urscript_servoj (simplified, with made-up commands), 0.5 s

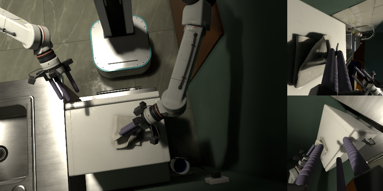R joints 128 64 59 124 49 55 72, 665 -201 1148, 75 24 -61, -3 -92 -39, 63. L joints 113 17 43 57 29 -51 -161, 839 -5 1122, 28 -81 -52, 15 -50 85, 9. Torso joints 769. Camera 926 58 2038, -24 4 -97, 14 99 1
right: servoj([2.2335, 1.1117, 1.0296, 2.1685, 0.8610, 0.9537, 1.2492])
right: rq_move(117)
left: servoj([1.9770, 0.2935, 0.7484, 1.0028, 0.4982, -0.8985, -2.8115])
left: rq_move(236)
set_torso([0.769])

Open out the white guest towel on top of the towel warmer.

left: servoj([2.0042, 0.3036, 0.7471, 1.0207, 0.4978, -0.9090, -2.7841])
left: rq_move(255)
